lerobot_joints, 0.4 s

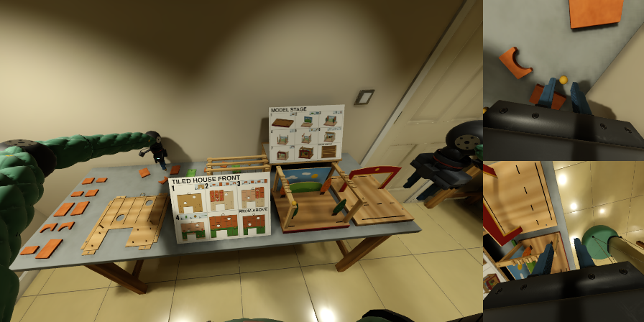R joints 87 107 -87 129 -90 89 112, 435 -622 292, 0 0 -100, -100 0 0, 40. L joints 84 38 -114 59 -80 64 -55, 960 422 16, 0 0 -100, 97 26 0, 30. Torso joints 757. Base. Camera 145 -10 721, 75 -7 -65, -9 -100 0
{"right_j1.pos": 86.8, "right_j2.pos": 106.9, "right_j3.pos": -87.3, "right_j4.pos": 128.7, "right_j5.pos": -89.6, "right_j6.pos": 88.7, "right_j7.pos": 111.7, "right_grip.pos": 36, "left_j1.pos": 84.0, "left_j2.pos": 37.6, "left_j3.pos": -113.5, "left_j4.pos": 59.2, "left_j5.pos": -79.7, "left_j6.pos": 64.0, "left_j7.pos": -54.7, "left_grip.pos": 27, "t1.pos": 757.3, "forward.pos": 0.0, "left.pos": 0.0, "turn_left.pos": 0.0}

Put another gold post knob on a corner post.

{"right_j1.pos": 86.8, "right_j2.pos": 107.0, "right_j3.pos": -87.3, "right_j4.pos": 128.8, "right_j5.pos": -89.6, "right_j6.pos": 88.7, "right_j7.pos": 111.7, "right_grip.pos": 36, "left_j1.pos": 82.1, "left_j2.pos": 36.8, "left_j3.pos": -113.3, "left_j4.pos": 57.5, "left_j5.pos": -80.0, "left_j6.pos": 62.6, "left_j7.pos": -55.2, "left_grip.pos": 27, "t1.pos": 757.5, "forward.pos": 0.0, "left.pos": 0.0, "turn_left.pos": 0.0}
